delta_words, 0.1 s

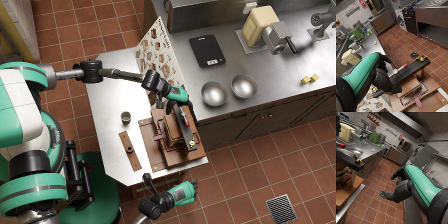R 177 1119 208, 33 89 32, 86 -42 28, 28, tips 15 17 124, 15 77 126, 7 43 74, -10 40 66, -21 39 60. L 145 1078 508, 13 97 -19, -98 9 -17, 57, tips 15 3 124, 15 -97 125, 7 -43 74, -10 -40 66, -21 -39 60. Base. Camera 1424, 8 90 42, 100 -9 0

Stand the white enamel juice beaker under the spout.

R right 0 open 1t500501500i500500500m500500499r500500500l500500500 L right 0 open 15t500507499i506493499m498476540r500500500l500500500 B500500500
